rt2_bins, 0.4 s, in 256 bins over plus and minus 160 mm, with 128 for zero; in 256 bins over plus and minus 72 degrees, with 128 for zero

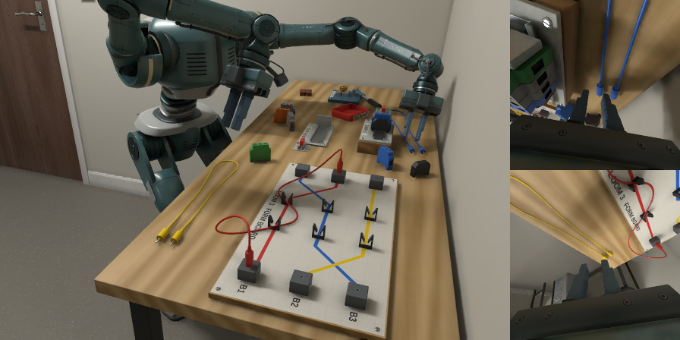R 486 -221 178, 8 -50 -86, 100 3 7, 23. L 616 344 44, 16 -50 -85, 84 52 -15, 23. Base. Camera 1162 -755 498, -67 60 -45, 66 75 1

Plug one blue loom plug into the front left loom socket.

0 128 128 128 128 128 128 201 130 129 126 128 128 127 201 128 128 128
